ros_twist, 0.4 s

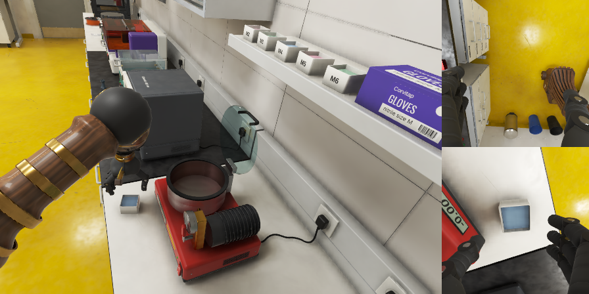R 516 -547 116, 9 0 -100, 30 95 3, 86, tips 0 -52 145, 23 51 147, 0 51 147, -23 51 147. L 509 688 479, 0 0 -100, 0 -100 0, 126, tips 0 76 145, 23 -74 147, 0 -74 147, -23 -74 147. Camera -199 -504 790, 72 -39 -57, -40 -91 11

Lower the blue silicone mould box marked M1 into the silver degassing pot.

right_twist: {linear: {x: 0.005, y: 0.004, z: -0.089}, angular: {x: 0.00, y: 0.00, z: 0.00}}
right_gripper: {position: 0.086}
right_thumb: {thumb_x: 0.000, thumb_y: 0.000, thumb_z: 0.000}
right_index: {index_x: 0.000, index_y: 0.000, index_z: 0.000}
right_middle: {middle_x: 0.000, middle_y: 0.000, middle_z: 0.000}
right_ring: {ring_x: 0.000, ring_y: 0.000, ring_z: 0.000}
left_twist: {linear: {x: 0.000, y: 0.000, z: 0.000}, angular: {x: 0.00, y: 0.00, z: 0.00}}
left_gripper: {position: 0.126}
left_thumb: {thumb_x: 0.000, thumb_y: 0.000, thumb_z: 0.000}
left_index: {index_x: 0.000, index_y: 0.000, index_z: 0.000}
left_middle: {middle_x: 0.000, middle_y: 0.000, middle_z: 0.000}
left_ring: {ring_x: 0.000, ring_y: 0.000, ring_z: 0.000}
